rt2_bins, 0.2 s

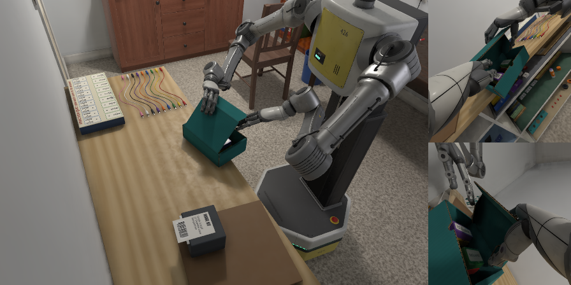R 548 -130 125, 49 58 -66, 11 70 70, 86, tips 10 0 135, 25 103 136, 6 102 135, -11 99 131. L 368 -4 80, 24 -6 -97, -94 25 -25, 39, tips 30 -104 101, 29 -155 104, 7 -164 112, -19 -156 105. Base. Camera 889 807 911, -27 -67 -69, -94 35 3

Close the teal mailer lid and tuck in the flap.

0 127 128 121 128 128 128 52 128 127 128 128 128 127 128 127 128 128 127 128 130 103 138 128 128 109 157 128 128 128 128 128 128 128 128 128 128 128 128 128 128 128
